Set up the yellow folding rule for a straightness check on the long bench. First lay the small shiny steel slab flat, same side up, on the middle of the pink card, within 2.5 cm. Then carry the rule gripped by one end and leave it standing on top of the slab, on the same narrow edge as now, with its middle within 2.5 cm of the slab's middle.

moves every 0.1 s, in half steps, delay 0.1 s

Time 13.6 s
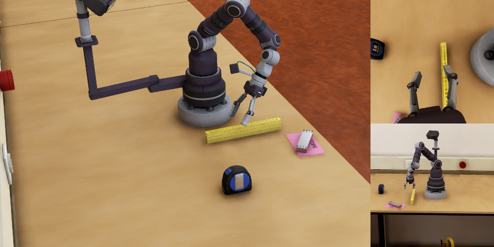C529 R529713636450583475456500590052e531636655

R440524512500526500500
R468520508
hold
R497502500
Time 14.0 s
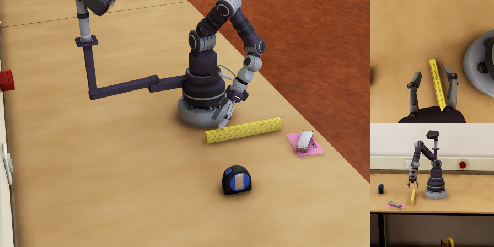C529 R516716638447583484472500596052e526635652

hold
hold
R491526497
R484550496
R480562495
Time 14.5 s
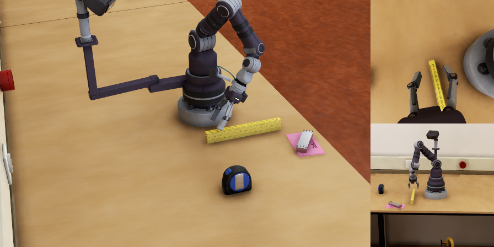C529 R516717638447583485472500596052e526636651

R483554495
R489536498
hold
hold
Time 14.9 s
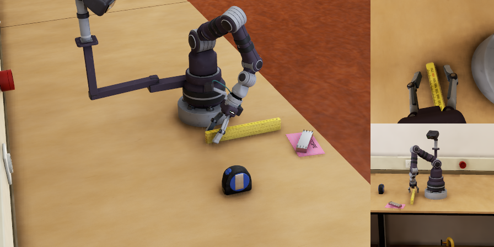C529 R512727637447583485473500596052e529644645

R500500500500500500460
R500500500500500500460
R500500500500500500460
hold
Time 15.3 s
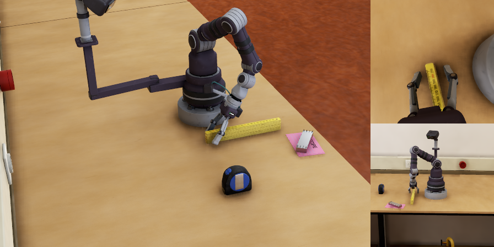C529 R512728637447583485473500596050e529645645

R500500500500500500460
R500500500500500500460
hold
hold
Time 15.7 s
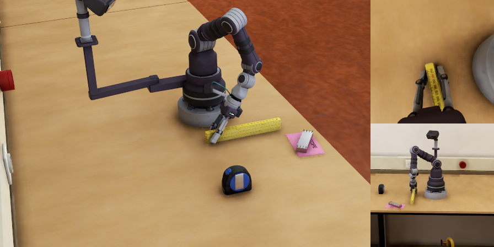C529 R512728637447583485473500596019e529645645

hold
hold
hold
hold
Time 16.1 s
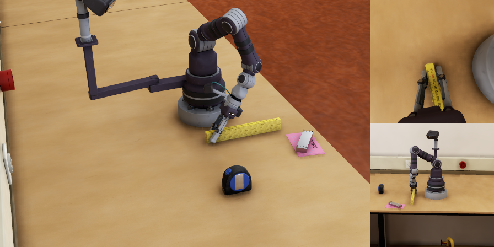C529 R512728637447583485473500596016e529645645

R504476496500494500500
R511454485500486500500
R533446471500474500500
R555452456500466500500
R575466447500460500500
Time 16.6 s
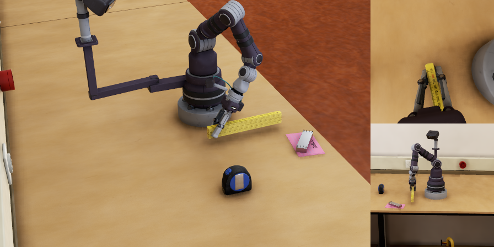C529 R515722634448583481465500594016e528639649

R586478441500458500500
R593490442500456500500
R596496442500456497500
R597498443500456497500
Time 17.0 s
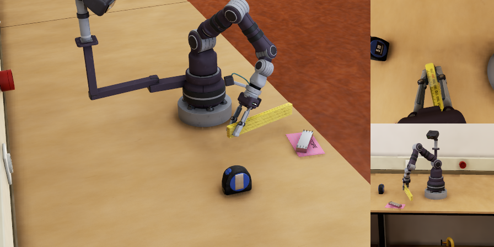C529 R529717624454583469442499582016e532640652

R600500446499456499500
R602502447499456499500
R603502449499456499500
R604504450499456499500
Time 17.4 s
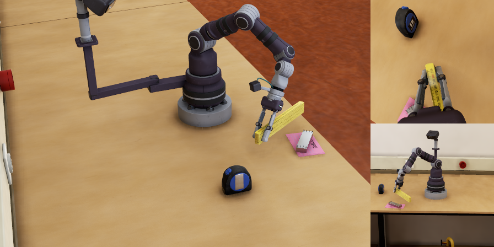C529 R547717614465583457422499563016e539646653

R600506454499458499500
R582514465500464500500
R560518474500474500500
R533516485499484499500
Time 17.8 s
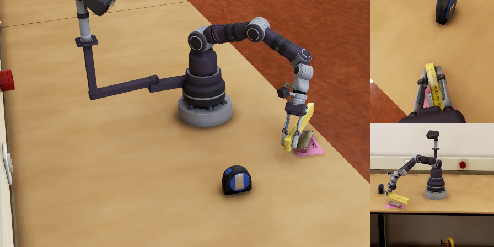C529 R565718606476583450409499542016e547657655

hold
hold
hold
R500500500
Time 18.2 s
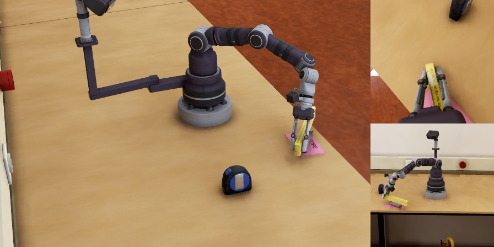C529 R569720605481583448406500535016e548661656

hold
R501508501503500500500
R501516501
R503520500
R501518499500502500528
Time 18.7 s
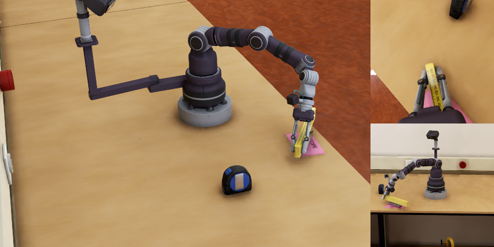C529 R569722605480583449406500535016e548662656

R500512500
R500506500
hold
hold
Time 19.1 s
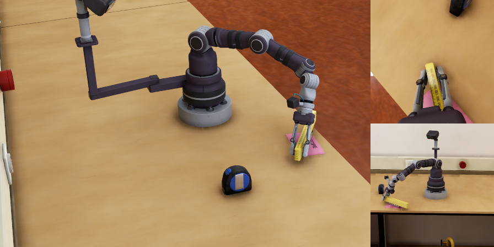C529 R570724605480583449407500536025e549665656

hold
hold
hold
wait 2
R500476500500500500540
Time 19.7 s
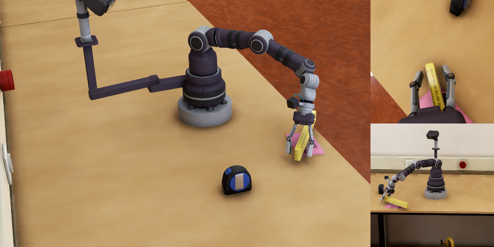C529 R570724605480583449407500536044e549665656

R501452501500500500540
R503426506500500500540
R503410511500500500540
R508406521500500500540e495452520
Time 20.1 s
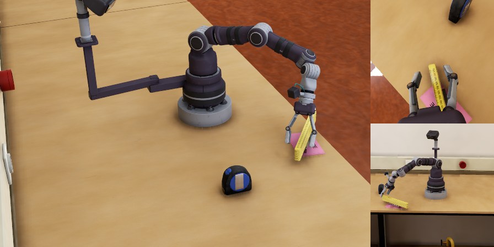C529 R570714605480583449407500536056e548660657

R511412529e498462526
R511428532e502474527
R509444528
R506468517
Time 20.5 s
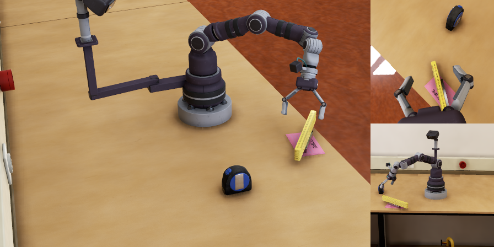C529 R572699610480583449407500536090e548652661

hold
R501498501
hold
hold
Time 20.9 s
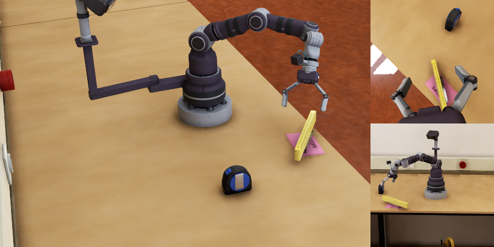C529 R572696612480583449407500536092e548651663

R500500500
hold
hold
hold
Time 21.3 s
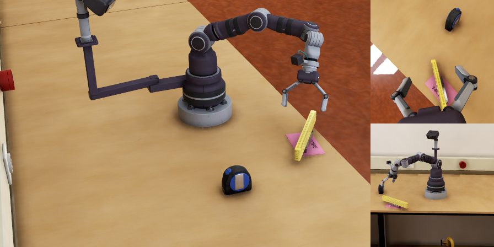C529 R572696612480583449407500536092e548651663

hold
hold
hold
hold
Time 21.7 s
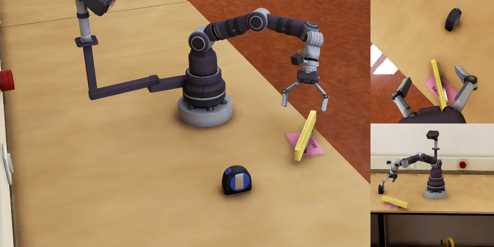C529 R572696612480583449407500536092e548651663

done
